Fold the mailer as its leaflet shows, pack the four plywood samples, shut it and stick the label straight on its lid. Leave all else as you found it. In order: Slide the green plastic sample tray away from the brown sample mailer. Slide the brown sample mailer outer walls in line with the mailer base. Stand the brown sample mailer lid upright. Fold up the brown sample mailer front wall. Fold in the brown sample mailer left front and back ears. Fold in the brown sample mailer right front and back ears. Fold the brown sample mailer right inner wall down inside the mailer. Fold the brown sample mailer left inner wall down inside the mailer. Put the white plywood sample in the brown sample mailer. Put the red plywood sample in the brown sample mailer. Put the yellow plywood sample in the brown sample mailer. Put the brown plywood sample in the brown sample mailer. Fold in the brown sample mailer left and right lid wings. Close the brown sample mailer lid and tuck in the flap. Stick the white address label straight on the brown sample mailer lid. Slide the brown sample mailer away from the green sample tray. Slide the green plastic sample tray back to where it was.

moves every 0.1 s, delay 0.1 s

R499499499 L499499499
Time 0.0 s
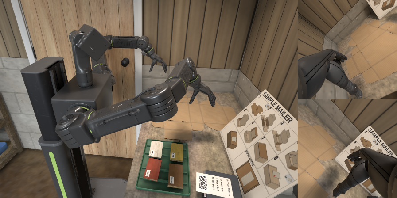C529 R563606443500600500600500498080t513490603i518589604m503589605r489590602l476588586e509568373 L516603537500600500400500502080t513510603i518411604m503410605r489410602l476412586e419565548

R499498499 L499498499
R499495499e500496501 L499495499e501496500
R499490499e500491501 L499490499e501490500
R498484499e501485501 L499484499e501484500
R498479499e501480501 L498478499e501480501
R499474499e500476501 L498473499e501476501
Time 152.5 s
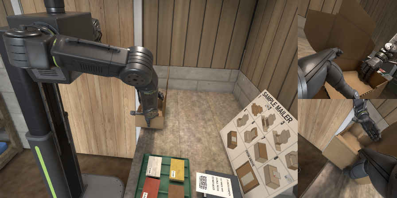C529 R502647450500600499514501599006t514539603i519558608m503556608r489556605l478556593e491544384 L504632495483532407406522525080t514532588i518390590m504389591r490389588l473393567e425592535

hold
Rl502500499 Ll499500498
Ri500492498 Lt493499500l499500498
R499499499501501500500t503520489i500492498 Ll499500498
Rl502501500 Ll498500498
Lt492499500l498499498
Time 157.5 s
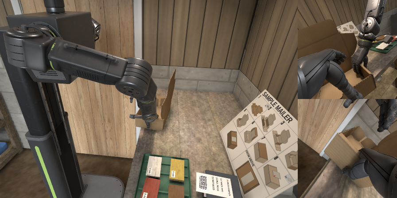C529 R502649450501600506515494599004t515538603i519556607m502554607r488553604l479556592e490550378 L490622469512590459411528537080t513516600i518407602m503410605r490411602l476415587e402585536

L489501468525496489500t500495502i500506502m500506500r500505500l500503502
L496509469518497492500t500496502i500505502m500506500r500505500l500504502
L504517470t500495502m500505500r500505500
L507519475504500498500t500497501i500506500m500506500r500505500l500503501
L507515483t500497501i500504500m500505500r500505500l500503501e509509487
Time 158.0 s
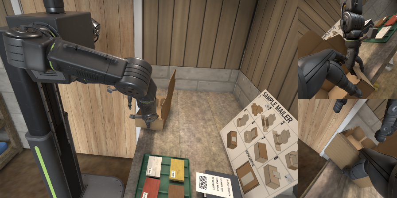C529 R502649450501600506515494599004t515538603i519556607m502554608r488553604l479556592e490550378 L488625456524596488413527540080t513510604i518414605m503418605r490420602l477418589e392596508

L503508492i500504499m500505500r500505500e507505497
L501503497t500493501i500504500m500505501r500505500l500505502e505502502
Li500505500m500505500r500505500l500510502e503501502
L500501500501500500500t500495500i500506500m500505500r500505500
L499501500t500497500i500505500m500505500r500505500l500506500
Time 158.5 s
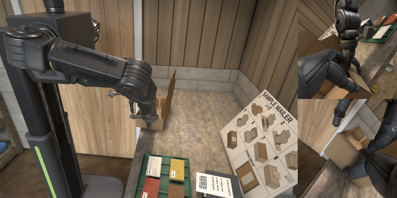C529 R502649450501600506515494599004t515538603i519556607m502554607r488553604l479556592e490550378 L490628453525596488413528541063t513502605i517424605m503427605r490428602l477428592e395599505

Lt500497500i500505500m500505500r500505500l500504500
Lt500496500i500505500m500505500r500505500l500505500
Li500505500m500505500r500505500l500505500
L499501500t500497500i500505500m500505500r500505500l500505500
L499505500t500496500i500505500m500505500r500505500l500505500
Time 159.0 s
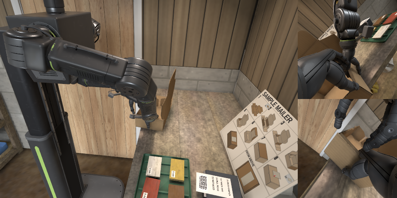C529 R502649450501600506515494599004t515538603i519556607m502554608r488553604l479556592e490550378 L490628453525596489413527541051t513497605i517432605m503434605r490436602l477436592e395599505

L499509500i500505500m500505500r500505500l500505500
L499511500t500497500i500505500m500505500r500505500l500505500
L499510500t500496500i500505500m500505500r500505500l500505500
L499507500t500500499i500505500m500505500r500505500l500505500
Li500505500m500505500r500505500l500505500
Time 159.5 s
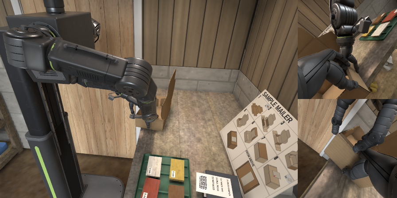C529 R502649450501600506515494599004t515538603i519556607m502554608r488553604l479556592e490550378 L490632453525596489413527541040t513494605i517440605m504442605r490443602l477444592e395599505

Li500505500m500505500r500505500l500505500
Li500505500m500506500r500505500l500505500
Lt500499501i500505500r500505500l500505500
L499503500i500505500m500507499r500505500l500505500
L499505500i500505500m500507499r500505500l500505500
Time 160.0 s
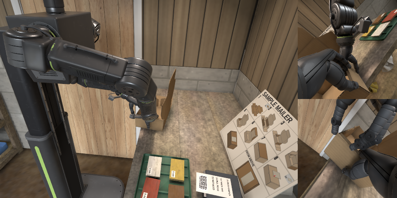C529 R502649450501600506515494599004t515538603i519556607m502554608r488553604l479556592e490550378 L490632453525596488413528541036t513495604i517448605m504444606r490451602l477452592e395599505

L499507500i500505500m500507499r500505500l500504500
L498508500i500506500m500507499r500505500
L498510500i500506500
Li500506500
hold
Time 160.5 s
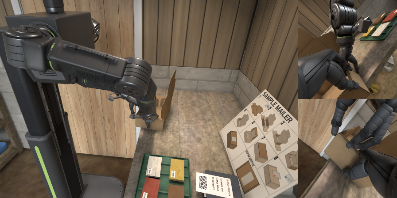C529 R502649450501600505515494599004t515538603i519556607m502554608r488553604l479556592e490550378 L490632453527596488414529541033t513496605i517455606m503445606r490458602l477456592e394598505

Lt500494500m500502499r500499500
Lt501477498i499509496m500507498
Lt502462491i499515492m501511496
L499502501t502461490i499511494r499498500l500498500
L501487500t500478498i501489504m501500501r499487503l497489502
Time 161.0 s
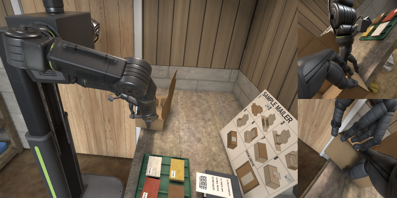C529 R502649450501600505515495599004t515538603i519556607m502554608r488553604l479556592e490550378 L490633453526596488413529541017t515487604i516472599m503443605r490457602l477456592e394598505

L501474500t498518503i502457508m500481503r499467503l497467499
L500471500t499535501i503448504m499463502r500458500l499464496
R498500497 L500479504500499501500i500461500r501468497
R496500488500498500500 L505489517501496503500t500520497i499477496m500482498l501487495
R495500478500496500500 L511495530502494506500r501494498l502492496
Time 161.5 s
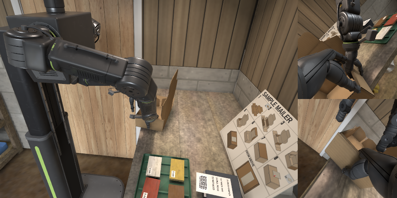C529 R502649449501600505515494599004t515538602i519556607m502554608r488552604l479556592e490550378 L490625454524596489413527540077t513506605i519418606m503414606r489414603l475418589e395599505

R494500467500495500500 L515498539503492508500
R493500460500494500500 L516498541503492508500
R492500455500493500500i499492498 L516498541503492508500
R490500453500492500500r500495498 L515497541504492507500
R490500454500492500500r500494498 L515498542504491508500
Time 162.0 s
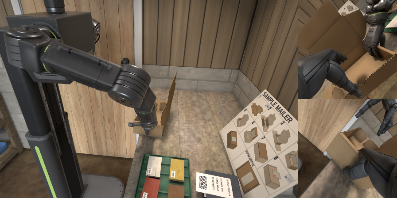C529 R500649434501600506507494600004t515539602i519557607m502554608r488552604l479555592e488550364 L496624471514599494406515531080t513510603i518412605m503410605r490410602l477412586e401599512

R491500456500493500500 L514498538504492507500
R493500462500494501500 L510498526
R495500471499495501500
R497500483
R498500492 L499500501
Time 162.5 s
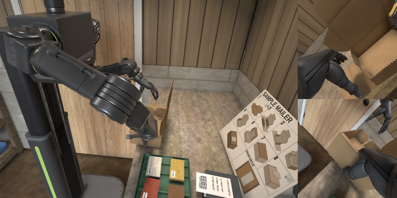C529 R498649417500600506497494600004t515539602i518557607m502554607r488551604l479555592e481551348 L500623483507600498403507524080t513510603i518412605m503410605r490410602l477412586e408599518

R499500498500500500500
L499500500
R499500500
hold
hold
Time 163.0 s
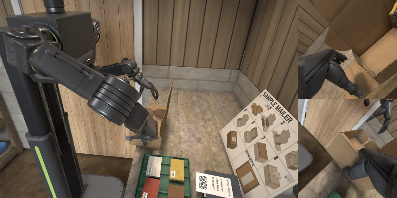C529 R498649416500600506497494600004t515539602i518557607m502554607r488551604l479555592e481551347 L500623484507600498403507524080t513510603i518412605m503410605r490410602l477412586e408599518

R499501500 L498499500
R499502500
hold
hold
R498501500500497500500
R498501500500494500500
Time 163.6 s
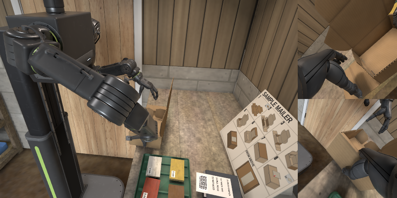C529 R498649416500600506497494600004t515539602i518557607m502554607r488551604l479555592e481551347 L500623484507600498403507524080t513510603i518412605m503410605r490410602l477412586e407599518

R498501500500492500500
R497500500499491500500
R496500500499490500500
R497500500500491500500r500495498
R498500500500494500500
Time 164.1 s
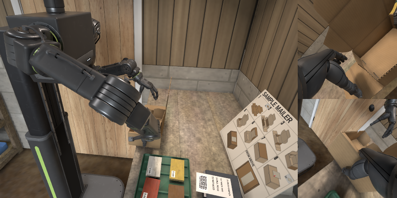C529 R497649416499600505484495599004t516539602i518557607m502553607r488550603l479554592e481551348 L500623484507600498403507524080t513510603i518412605m503410605r490410602l477412586e407599518

Rr501495498
Ri500493499r501495498
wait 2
R499499500t499507497i500496499m500499499r500498499l502502500
R499498500t500499500i500500499m500499500r500500501l499500500
Ri500501500m500501500r500501500l500501500
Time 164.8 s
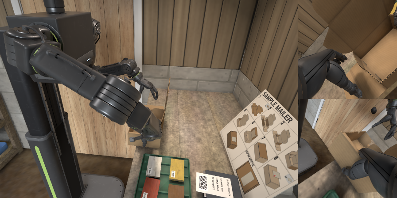C529 R497649416499600505481495598004t516539602i518558607m502553607r488549603l478554592e481552348 L500623484507600498403507524080t513510603i518412605m503410605r490410602l477412586e407599518

R499495500500501500500t500499500i500502500m500502500r500502500l501502500
R500485502500508500500t500499500i500502500m500503500r500503499l501503500
R500471505499515499500t500498500i500503500m500503500r500503500l501503500
R500458507498520499500t498488501i500504499m501506499r500504499l500510500
R499452510498521500500t497481501i499507498m501509498r500508500l500516500
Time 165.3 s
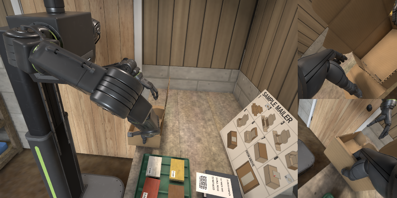C529 R497643417500600505492496600011t516535603i518561607m502557607r488552603l478557592e482547347 L500623483507600499403507524080t513510603i518412605m503410605r490410602l477412586e407599518

R501457520498519501500t497477501i499510498m501513498r500512500l498520499
R503469532499515501500t498478501i500513499m501515499r500515501l499518496
R507486542499510500500t499483501m500512500r500517500
R509502544499506500500t500490500m500507500r501513499 L500502500500499501500
R510522532r501507499l501501500 L505516500499499502500
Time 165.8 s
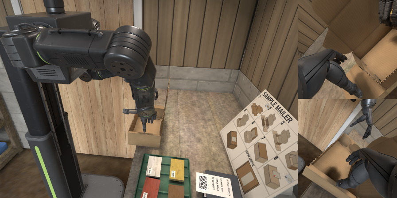C529 R499629429501600502516498599058t512505605i518576605m503575605r489573603l476582589e489527359 L500623484507600499403507524080t513510603i518412605m503410605r490410602l477412586e407599518

R509539517499501500500l501498501 L511532500498499504500
R509548504l500498501 L515543499497499506500
R508548499499500500500l500497501 L516544498498499506500
R504540498l500498501 L511530499
R501529499l500498501 L504515500
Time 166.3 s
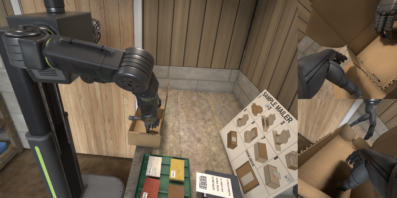C529 R503646435500600500518500598061t513502605i518577605m503577605r489577602l477579590e491541369 L505638484499600495402500522080t513510603i518412605m503410605r490410602l477412586e412601516

R499516500 L500503500499500500500
R498508499
hold
hold
Rm501502501
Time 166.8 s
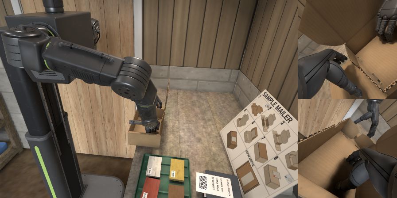C529 R503650436500600500518500598061t512502604i518576605m503575604r489577602l477578591e490547370 L506640484499600494402500522080t513510603i518412605m503410605r490410602l477412586e413601515

hold
Rm501503501
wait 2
Rm500504502 L498513490503498500500
Ri499500501 L495524478506496499500
L494524464505496499500
Ri499501500 L494514456503496499500e500509472
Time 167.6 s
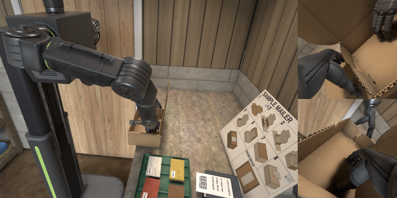C529 R503650436501600501518499598061t513502604i518576606m503575605r489577602l477578591e490547369 L505645480499600498402500519080t513510603i517412605m504410605r490410602l477412586e413603511

Rm501505502 L497506456e508506483
L500503462500498500500e514505491
L504502469500498500500i502497499e517504495
Rt500501501 L505501476500498500500e518503498
Ri501500500m500506501 L500501485i500498500e509501501
